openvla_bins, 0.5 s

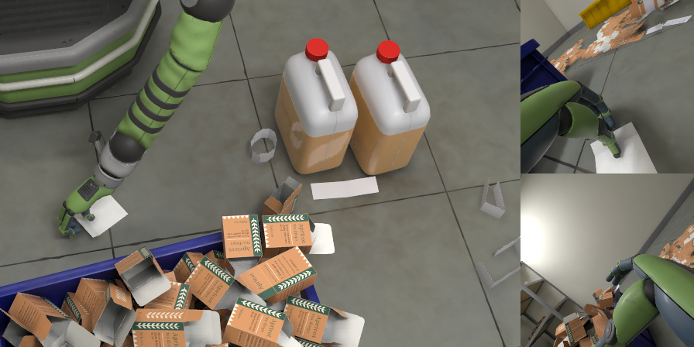R -640 74 1600, 95 27 -14, -30 69 -66, 118, tips 15 -28 141, 23 110 144, 6 110 144. L -393 105 1916, -16 54 83, 71 -52 47, 27, tips 15 -21 147, 23 -64 143, 6 -62 143. Camera 1765, 10 -49 -86

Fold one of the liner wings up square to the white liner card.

128 128 128 128 128 128 255 128 128 128 128 128 128 128 128 128 132 125 131 128 128 128 27 128 123 128 128 133 128 128 129 128
